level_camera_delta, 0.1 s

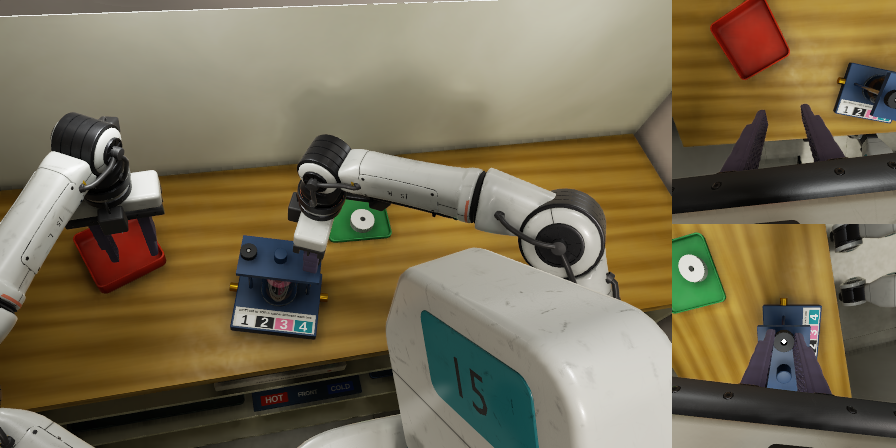R 48 817 438, 0 100 0, -22 0 -98, 26. L -239 775 414, 0 100 0, 97 0 26, 48. Camera 990, 9 85 53, 99 -11 0

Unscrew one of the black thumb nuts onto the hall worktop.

R500500500500500500474
